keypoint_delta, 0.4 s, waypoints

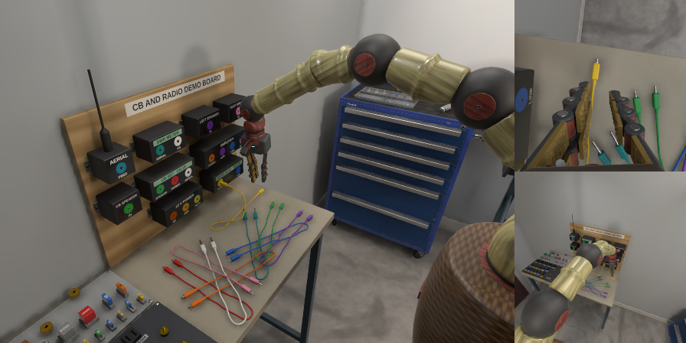R 11 646 1037, 8 99 15, 92 -2 -40, 23. Camera 743, 0 52 86, 100 -1 0

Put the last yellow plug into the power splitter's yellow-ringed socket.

R498556521510499510503501497
